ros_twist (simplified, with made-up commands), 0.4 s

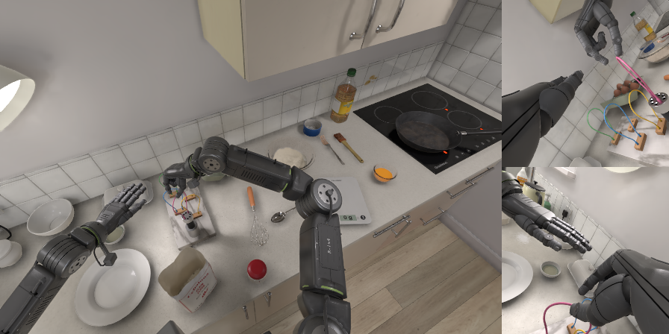R 555 -62 263, -6 34 -94, 78 61 17, 6, tips 12 26 105, 13 52 106, 5 37 62, -8 33 56, -18 33 50. L 560 61 223, 33 -33 -88, -63 62 -47, 25, tips 46 -87 62, 23 -121 81, 3 -129 86, -15 -122 82, -33 -102 74. Base. Camera 78 -89 836, 60 -28 -75, -46 -89 -4

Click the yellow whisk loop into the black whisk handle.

right_twist: {linear: {x: 0.005, y: -0.089, z: 0.019}, angular: {x: 0.35, y: 0.25, z: -0.47}}
right_gripper: {position: 0.006}
right_thumb: {thumb_x: 0.000, thumb_y: 0.000, thumb_z: 0.000}
right_index: {index_x: 0.000, index_y: 0.000, index_z: 0.000}
right_middle: {middle_x: 0.000, middle_y: 0.000, middle_z: 0.000}
right_ring: {ring_x: 0.000, ring_y: 0.000, ring_z: 0.000}
right_little: {little_x: 0.000, little_y: 0.000, little_z: 0.000}
left_twist: {linear: {x: 0.008, y: -0.105, z: 0.005}, angular: {x: 0.00, y: 0.00, z: 0.00}}
left_gripper: {position: 0.025}
left_thumb: {thumb_x: 0.000, thumb_y: 0.000, thumb_z: 0.000}
left_index: {index_x: 0.000, index_y: 0.000, index_z: 0.000}
left_middle: {middle_x: 0.000, middle_y: 0.000, middle_z: 0.000}
left_ring: {ring_x: 0.000, ring_y: 0.000, ring_z: 0.000}
left_little: {little_x: 0.000, little_y: 0.000, little_z: 0.000}
cmd_vel: {linear: {x: 0.000, y: 0.000}, angular: {z: 0.000}}
